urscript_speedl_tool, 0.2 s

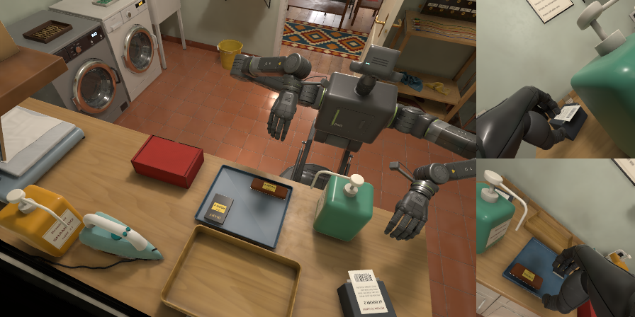R 179 653 657, -5 99 -13, -35 -14 -93, 52, tips 15 13 124, 21 80 125, 4 81 125, -12 81 121, -28 82 109. L 487 747 339, -41 78 -48, 50 63 60, 26, tips 15 -27 125, 21 -67 125, 4 -68 125, -12 -68 122, -27 -70 109. Base. Camera 897, 2 77 63, 100 -3 0

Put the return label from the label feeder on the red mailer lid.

speedl(in_tool([0.000, 0.000, 0.000, 0.00, 0.00, 0.00]), a=5) # right
rq_move(116) # right
set_thumb([0.000, 0.000, 0.000]) # right
set_index([0.000, 0.000, 0.000]) # right
set_middle([0.000, 0.000, 0.000]) # right
set_ring([0.000, 0.000, 0.000]) # right
set_little([0.000, 0.000, 0.000]) # right
speedl(in_tool([-0.054, -0.111, 0.188, 0.06, 0.16, 0.22]), a=5) # left
rq_move(188) # left
set_thumb([0.000, 0.000, 0.000]) # left
set_index([0.000, 0.000, 0.000]) # left
set_middle([0.000, 0.000, 0.000]) # left
set_ring([0.000, 0.000, 0.000]) # left
set_little([0.000, 0.000, 0.000]) # left
set_base([0.000, 0.000, 0.00])
